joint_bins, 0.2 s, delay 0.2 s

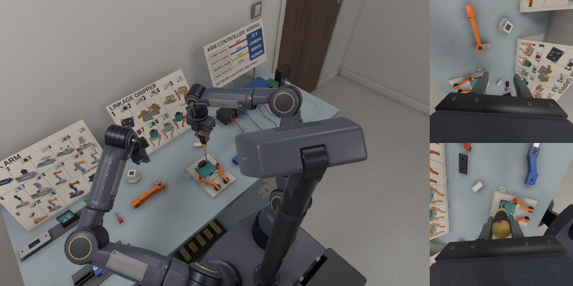R joints 6 29 30 83 146 -82 102, 497 -169 201, 1 -2 -100, -95 -31 0, 33. L joints 24 63 100 82 96 -96 135, 550 77 255, 34 -27 -90, 91 -16 39, 55. Torso joints 498. Base. Camera -112 228 1007, 52 -39 -76, -66 -75 -6

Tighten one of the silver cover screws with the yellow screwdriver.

140 130 144 129 122 127 43 0 128 128 128 128 128 128 128 128 128 128 128 128
